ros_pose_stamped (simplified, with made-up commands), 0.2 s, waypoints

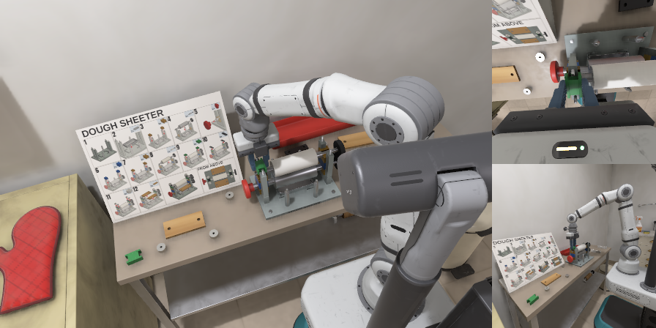R 437 217 913, 0 0 -100, 1 -100 0, 26. Base. Camera -227 367 1697, 65 -11 -75, -28 -95 -10
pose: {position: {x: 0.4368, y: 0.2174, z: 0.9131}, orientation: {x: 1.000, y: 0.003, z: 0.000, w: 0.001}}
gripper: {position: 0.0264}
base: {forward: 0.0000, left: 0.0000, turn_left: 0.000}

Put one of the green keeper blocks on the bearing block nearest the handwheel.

pose: {position: {x: 0.4368, y: 0.2174, z: 0.9082}, orientation: {x: 1.000, y: 0.002, z: 0.000, w: 0.001}}
gripper: {position: 0.0000}
